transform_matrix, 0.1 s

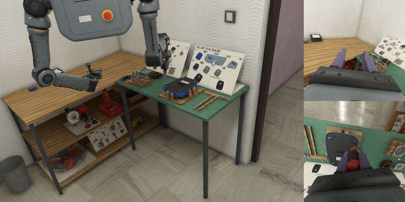R 410 -358 231, 0 0 -100, 57 82 0, 30. L 458 119 272, 99 -8 -6, -8 -100 0, 50. Base. Camera -1214 -107 933, 86 -7 -51, -14 -98 -11
right matrix: -0.820 0.572 0.001 0.410 0.572 0.820 -0.001 -0.358 -0.001 0.000 -1.000 0.231; gripper: 0.030
left matrix: 0.061 -0.082 0.995 0.458 -0.004 -0.997 -0.082 0.119 0.998 0.001 -0.061 0.272; gripper: 0.050
base: 0.000 0.000 0.000

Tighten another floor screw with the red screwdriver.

right matrix: -0.819 0.574 0.001 0.410 0.574 0.819 -0.001 -0.357 -0.002 0.000 -1.000 0.231; gripper: 0.000
left matrix: 0.061 -0.082 0.995 0.458 -0.004 -0.997 -0.082 0.118 0.998 0.001 -0.061 0.272
